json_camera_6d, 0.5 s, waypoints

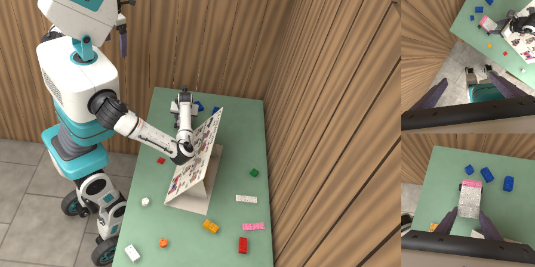R -85 -72 1916, -6 31 95, 99 14 1, 63. L -372 -384 1638, -11 67 73, 61 63 -48, 128. Base. Camera 2182, 11 -67 -74
{"right": {"position": [-0.085, -0.072, 1.916], "rotation": [0.128, -0.940, 0.316, 0.990, 0.140, 0.015], "gripper": 0.063}, "left": {"position": [-0.372, -0.384, 1.638], "rotation": [0.785, -0.397, 0.477, 0.611, 0.627, -0.483], "gripper": 0.128}, "base": [0.000, 0.000, 0.000]}

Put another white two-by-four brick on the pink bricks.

{"right": {"position": [-0.087, -0.057, 1.933], "rotation": [0.128, -0.939, 0.319, 0.990, 0.140, 0.016], "gripper": 0.053}, "left": {"position": [-0.372, -0.385, 1.638], "rotation": [0.784, -0.397, 0.477, 0.611, 0.627, -0.483], "gripper": 0.128}, "base": [0.000, 0.000, 0.000]}
